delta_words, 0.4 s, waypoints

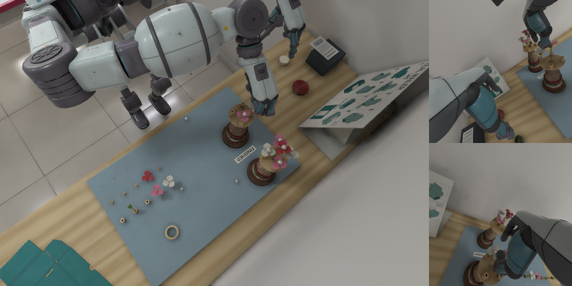R 152 653 369, 0 100 -1, 36 -1 -93, 14, tips 24 33 133, 26 81 136, 9 54 89. L 247 656 609, 0 100 0, -62 0 79, 68, tips 22 2 154, 21 -118 155, 9 -54 92. Base. Camera 949, 4 94 35, 100 -4 0

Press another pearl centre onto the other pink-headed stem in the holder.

R left 30 up 7 near 84 tipaway 0 close 1t500501500i500501500m500500503 L right 0 tipaway 0 close 1t500500500i500500500m500500500 B501500500
